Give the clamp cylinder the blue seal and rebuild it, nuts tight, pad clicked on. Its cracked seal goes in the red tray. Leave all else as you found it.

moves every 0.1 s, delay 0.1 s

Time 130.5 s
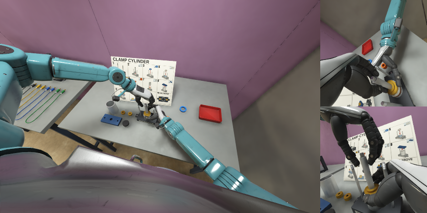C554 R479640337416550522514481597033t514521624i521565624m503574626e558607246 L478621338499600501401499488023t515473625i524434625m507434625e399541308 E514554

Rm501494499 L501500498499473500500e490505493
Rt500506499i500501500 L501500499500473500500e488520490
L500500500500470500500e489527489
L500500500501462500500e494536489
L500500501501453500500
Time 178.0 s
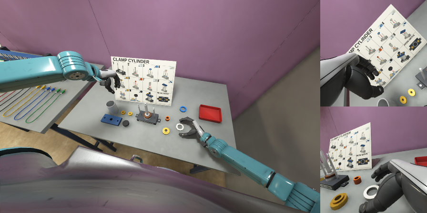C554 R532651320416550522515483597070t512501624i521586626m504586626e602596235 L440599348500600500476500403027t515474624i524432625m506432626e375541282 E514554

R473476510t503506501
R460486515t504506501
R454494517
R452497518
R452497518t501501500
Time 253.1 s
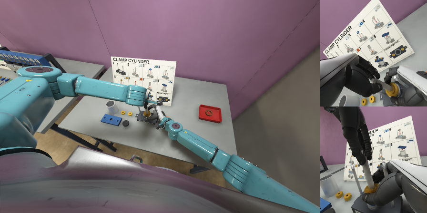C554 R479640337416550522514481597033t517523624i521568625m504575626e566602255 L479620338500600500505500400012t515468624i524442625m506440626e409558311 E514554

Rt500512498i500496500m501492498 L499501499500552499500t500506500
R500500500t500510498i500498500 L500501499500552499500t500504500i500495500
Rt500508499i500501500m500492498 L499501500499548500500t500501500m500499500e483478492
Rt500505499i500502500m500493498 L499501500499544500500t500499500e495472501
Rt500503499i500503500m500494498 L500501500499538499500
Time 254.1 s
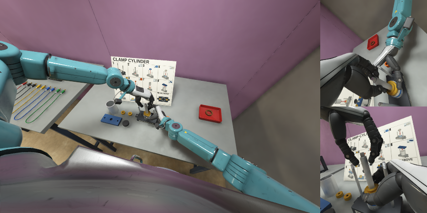C554 R479640337416550522514481597033t516523625i521568625m504575626e566602255 L478620338499600500401499483023t515472624i524434625m506434625e398538308 E514554

Rt500509498i500498500m500493498 L499501499499539500500
Rt500506499i500502500 L500500499500544500500
Rt500504499i500503500m501494498 L501500500500549499500
Rt500504499i500504500 L501501500500552500500e541508519
Rt500503500i500502501 L501501500500553500500
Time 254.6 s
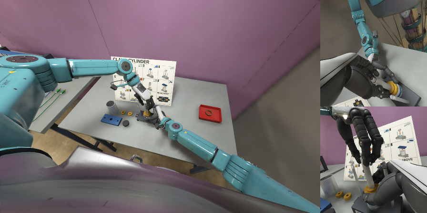C554 R479640337416550522514481597033t517523624i521567624m504575626e566602255 L478621338500600500418500558023t515472624i524434625m506434625e406549312 E514554

Rt500507499i500499500 L500500500500554501500
Rt500511498i500496499m500493498 L500500500500554501500e549499513
Ri500496499 L500500501501553501500e547492511
Rt500509498i500498500 L500500501501553501500
L499500501502553501500e535492505
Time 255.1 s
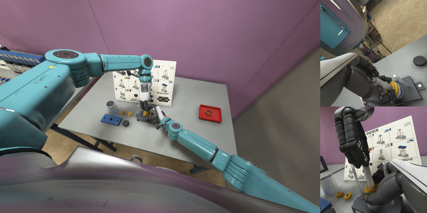C554 R479640337416550522514481597032t517523624i521566624m504575626e566602255 L479621337501600499501501600023t515472624i524434625m506434625e430550320 E514554

Rt500507499i500501501 L499500501502552501500
Rt500506499i500502500m501494499 L499499501501536501500
Rt500504499i500502500 L500500501500515501500
Ri500502500m500495499 L499500501501503501500
Rt499504500m500495499
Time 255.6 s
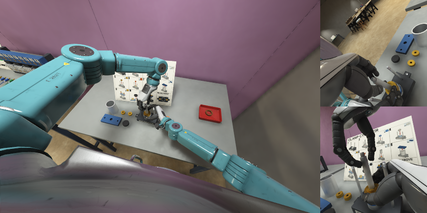C554 R479640337416550522514481597033t517522624i521568625m504575626e566602255 L479621338501600499558500581023t515472624i524434625m506434625e442548321 E514554

Rt500507499i500499500m500495499 L500500500
Rt500510498i500497499m501493498 Lt500497500i500503500m500504500
Rt500508498i500498499m501494498 Li500504500m500505500
Rt500506499i500501500 Lt500497500i500504500m500505500
Lt500497500i500504500m500505500
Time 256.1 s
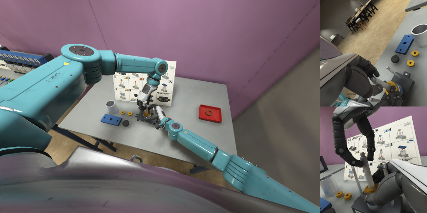C554 R479640337416550522514481597032t517523624i521566624m504575626e566602255 L479621338500600500558500581017t515470624i524437625m506438625e442547321 E514554

Rt500508498i500500501 Li500504500m500505500
Rt500509498i500498500m500493498 Lt500497500i500504500m500505500
Lt500497500i500505500m500500499
Rt500508499i500499500 Lt500501500i500505500m500499499
Rt500507499i500501500 Lt500499500i499500500m500502499
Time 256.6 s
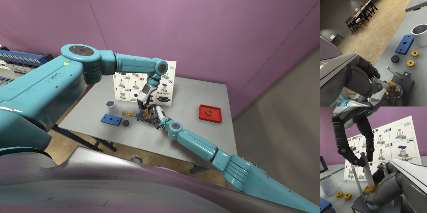C554 R479640337416550522514481597032t517523624i521566625m504575626e566602255 L479621338500600500558500581010t515467624i524443626m507441625e442547321 E514554

Lt500494499i499502499m500506499
Rt500505499m501494499 Lt501488497i499504498m499507498
Ri500501500 Li499505498
L500499500t501489496i499506498m499507497
Rt500506499 L500497500500499500500
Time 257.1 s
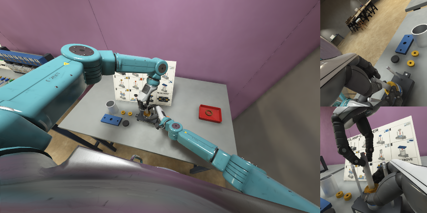C554 R479640337416550522514481597033t517523624i521568625m504575626e566602255 L478621338500600500558500581008t515466624i524443625m506443625e442547321 E514554

Rt500508499i500499500 L500495500500495500500
Rm500493498 L500496500500489500500t501488496m500507497
L500497500500479500500t501486496i498506498m500508497
Rt499507499 L500498500500465500500t502485495m500509496e484501499
Rt499505499i500501500m500494498 L500498500500455500500
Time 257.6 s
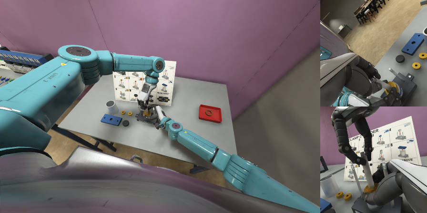C554 R479640337416550522514480597033t517523625i521567625m504575626e566602255 L478620338500600500538500593007t515466624i524444625m506443626e440548321 E514554

Rt499504499 L500498500500451499500
Rm500495499 L500498500500450499500e460501494
Rt499505499m500494499 L500498500500450499500
Rt499508499i500498500m500493499 L500498500500450500500e455496488
Rt499510498i500496499m500492498 L500498500500450500500
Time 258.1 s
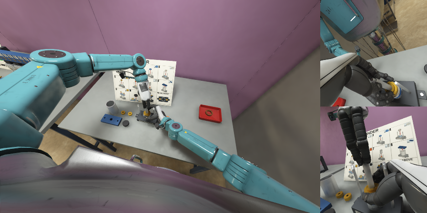C554 R479640337416550522514481597033t517523624i521568625m504575626e566602255 L478620338499600500451500587007t515466624i524444625m507443626e423549318 E514554

L500498500500450499500
Rt499507499i500499500m500493498 L500498499501450499500e460491482
Rt499505499i500502501 L500498499501452499500
Ri500503501 L500498499501458499500e474484486
Rt499504499m501494498 L500498500501463499500e486479493
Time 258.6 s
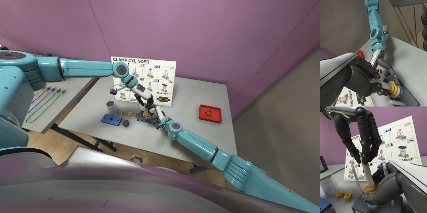C554 R479640337416550522514481597032t517523624i521567625m503575626e566602255 L478620338499600500401499517007t515466624i524444625m507443626e402546310 E514554

Rt498503500 L501498500500466500500
Rt498502500i500501500m501495499 L501498499500469499500e492490495
Rt499503500 L501498498500471499500e489510491
Rt499504499 L500498499500473499500e488520489
Rt499504499 L500498501500482500500
